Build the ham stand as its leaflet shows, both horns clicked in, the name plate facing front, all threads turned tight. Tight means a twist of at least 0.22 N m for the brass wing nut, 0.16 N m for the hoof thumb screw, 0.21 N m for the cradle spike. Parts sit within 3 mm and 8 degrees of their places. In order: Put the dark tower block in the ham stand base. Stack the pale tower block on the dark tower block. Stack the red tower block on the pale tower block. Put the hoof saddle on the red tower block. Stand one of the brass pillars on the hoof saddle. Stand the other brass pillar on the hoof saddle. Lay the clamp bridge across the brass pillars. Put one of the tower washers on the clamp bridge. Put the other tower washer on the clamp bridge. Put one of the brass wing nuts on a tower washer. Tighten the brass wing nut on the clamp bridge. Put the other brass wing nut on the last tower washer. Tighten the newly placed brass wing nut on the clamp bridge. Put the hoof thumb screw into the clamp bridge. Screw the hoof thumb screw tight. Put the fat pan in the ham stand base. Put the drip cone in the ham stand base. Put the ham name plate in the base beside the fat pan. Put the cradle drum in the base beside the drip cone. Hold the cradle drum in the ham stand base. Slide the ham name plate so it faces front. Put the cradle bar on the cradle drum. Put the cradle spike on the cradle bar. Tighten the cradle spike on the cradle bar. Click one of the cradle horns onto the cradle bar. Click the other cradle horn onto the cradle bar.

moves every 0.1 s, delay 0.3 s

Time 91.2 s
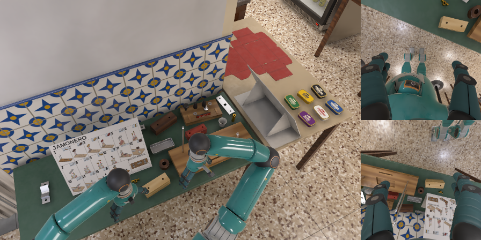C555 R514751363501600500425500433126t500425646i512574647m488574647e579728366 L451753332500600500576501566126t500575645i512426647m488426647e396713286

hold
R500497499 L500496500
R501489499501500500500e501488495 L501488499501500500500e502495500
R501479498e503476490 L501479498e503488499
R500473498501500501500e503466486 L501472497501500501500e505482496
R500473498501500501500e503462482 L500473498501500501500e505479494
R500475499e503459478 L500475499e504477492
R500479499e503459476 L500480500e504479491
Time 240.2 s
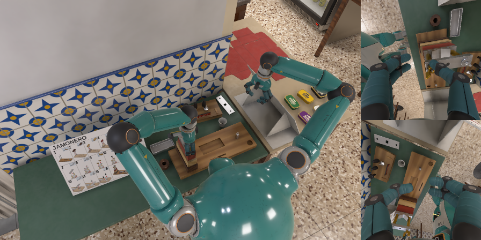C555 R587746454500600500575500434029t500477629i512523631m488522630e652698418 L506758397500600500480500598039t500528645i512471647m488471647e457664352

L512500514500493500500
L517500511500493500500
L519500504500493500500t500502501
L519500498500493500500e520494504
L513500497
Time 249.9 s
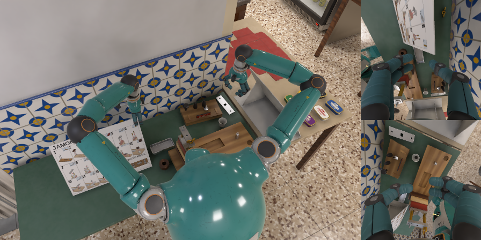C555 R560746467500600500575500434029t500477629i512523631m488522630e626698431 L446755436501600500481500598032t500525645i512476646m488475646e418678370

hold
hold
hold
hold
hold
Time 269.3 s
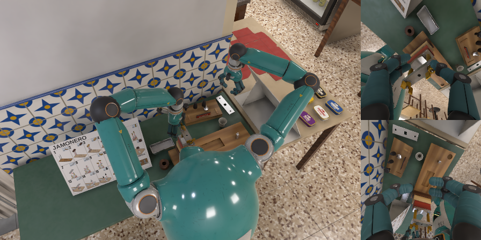C555 R558746468500600500575500433029t500477629i512523631m488522630e623698432 L494758420500600500534500594040t500528645i512471647m488471647e440667379

L520500500500493500500
L518500493500493500500e519493499
L515500489500494500500
L509500491500496500500
L503499497t500498499
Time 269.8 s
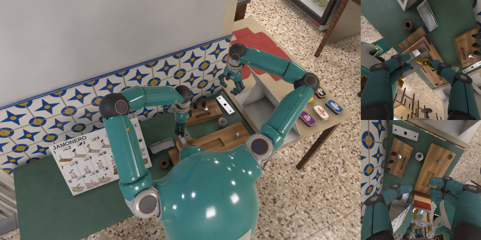C555 R558746468500600500575500433029t500477629i512523631m488522630e623698432 L503758421500600500522500598045t500533646i512471647m488471647e449666381

L498500505t500497499
L496501512t500499499i500504500m500504500
L492503514t500493499i500505499m500505499
L490505513t500485496i500512497m500512497
L493505508t500495500i500502500m500502500
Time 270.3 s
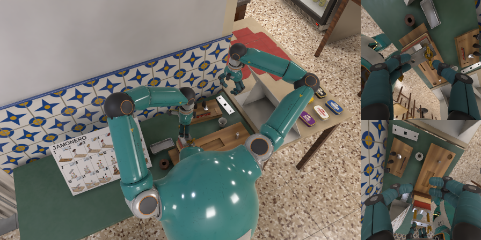C555 R558746468500600500575500433029t500477629i512523631m488522630e623698432 L504758420500600500518500598044t500532646i512471647m488471647e451665381

L497504503t500494501i500503501m500503501
Lt500493502i500509501m500509501
L500501500t500490501m500510501
Lt500493500i500505500m500505500
Lt500491497i500506498m500506498
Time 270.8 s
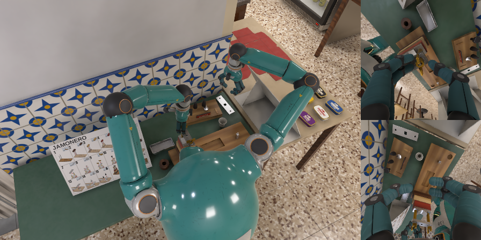C555 R558746468500600500575500433029t500477629i512523631m488522630e623698432 L501760425500600500518500598025t500522645i512479647m488480646e449668383

Lt500486493i500512495m500510495
L500500500500504500500t500487494
L500500500500523500500t500488494
L500500500500544500500t500487494i500512495m500509497
L500500500500555500500t500485493i500514494m500511496
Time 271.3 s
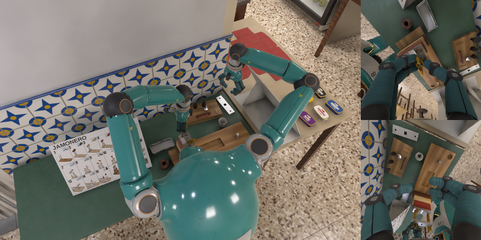C555 R558746468500600500575500433029t500477629i512523631m488522630e623698432 L501761425500600500519500598009t500513644i512486646m488488645e449668383

L500500499500557500500e486516509
L500500499500557500500t500484493i500515495
L500500499500556500500t500481491i500516494m500512495
L499500499500556500500t500479489i500518492m500514494
L499500499501557500500e490515507
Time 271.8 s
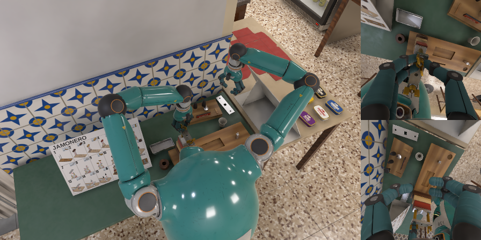C555 R558746468500600500575500433029t500477629i512523631m488522630e623698432 L502761424500600500587500550008t500513644i512487646m488489645e442675388

L499500499501557500500t500478489i500518492m500514494
L499500500500557500500
L499500501500557500500e492516506
L499500501500557500500i500520491m500509496
L499500501500557500500m500506497
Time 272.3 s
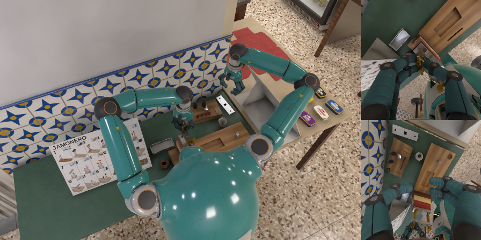C555 R558746467500600500575500433029t500477629i512523631m488522630e623698432 L502761423500600500587500450005t500512644i512487646m488493644e436684392

L498500501500556500500e493514505
L498500501500554500500
L498500501500552500500
L498500502500548500500
L498501502500542500500e498509502
